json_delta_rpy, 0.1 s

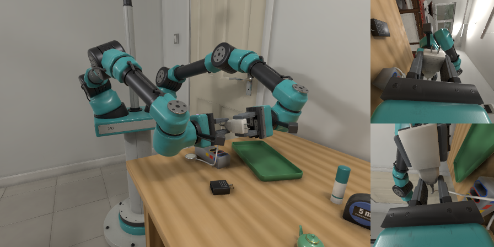R 741 135 140, -13 99 1, 25 4 -97, 25. L 804 157 156, 12 -99 0, -24 -3 97, 40. Camera 1285 -228 351, -88 38 -30, 40 92 0

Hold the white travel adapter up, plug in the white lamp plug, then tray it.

{"right": {"position": {"x": 2.8, "y": 1.2, "z": 0.6}, "grip": 0.00}, "left": {"grip": 0.32}}
